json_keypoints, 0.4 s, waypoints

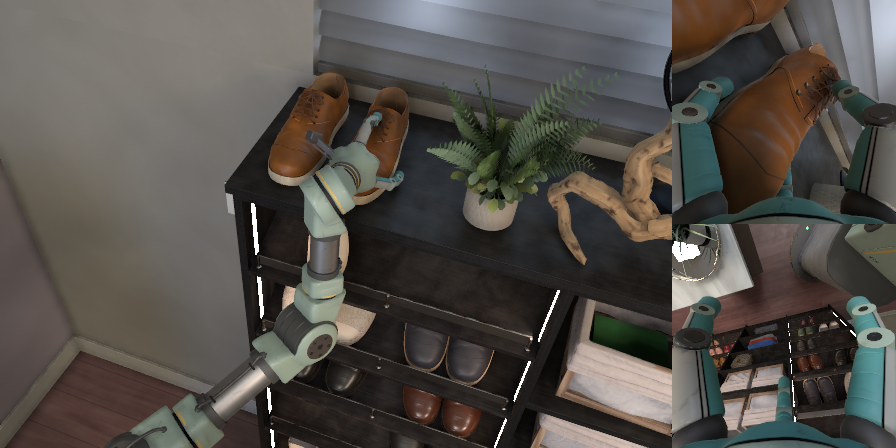R 302 -216 1503, 0 0 -100, 0 100 0, 142, tips 0 -82 147, 71 41 147, -71 41 147. L 608 500 1609, 68 66 -32, 22 23 95, 121, tips 0 67 147, 61 -33 147, -60 -33 147. Camera 118 -367 2396, 31 64 -70, 91 -41 3
{"right": {"points": [301.9, -216.5, 1622.9, 301.8, -297.5, 1502.9, 301.8, -135.4, 1502.9], "thumb": [0.0, -81.8, 146.7], "index": [70.7, 40.8, 146.7], "middle": [-70.7, 40.8, 146.7]}, "left": {"points": [526.4, 421.3, 1647.9, 623.9, 516.6, 1676.1, 592.5, 483.9, 1542.7], "thumb": [0.0, 66.8, 147.3], "index": [61.1, -33.5, 147.3], "middle": [-60.2, -33.5, 147.5]}}

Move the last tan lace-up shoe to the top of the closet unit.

{"right": {"points": [302.4, -216.2, 1622.9, 302.3, -297.2, 1502.9, 302.3, -135.1, 1502.8]}, "left": {"points": [513.3, 407.8, 1657.5, 611.6, 503.9, 1689.2, 578.6, 469.4, 1548.6], "thumb": [0.0, 71.9, 146.4], "index": [63.1, -36.5, 146.3], "middle": [-62.2, -36.4, 147.0]}}
